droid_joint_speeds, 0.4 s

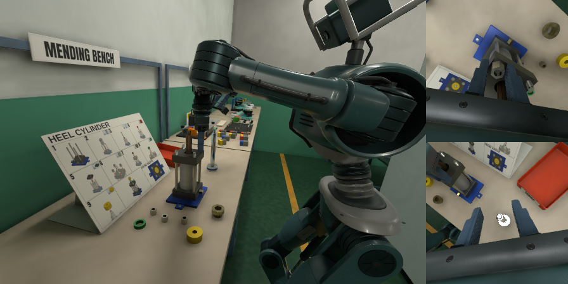R joints 103 75 -85 119 -79 63 1, 459 -233 317, 45 45 -77, 71 -70 0, 46. L joints 103 12 -104 87 -77 81 -88, 457 -3 191, 0 1 -100, -32 95 1, 27. Torso joints 407. Base. Camera 255 674 430, 22 -93 -30, -97 -24 5

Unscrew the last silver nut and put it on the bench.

[0.00, 0.00, 0.00, 0.00, 0.00, 0.00, 0.00, 0.58, 0.00, 0.01, 0.00, 0.01, -0.01, 0.00, -0.05, 1.00, 0.000, 0.000, 0.000, 0.000]
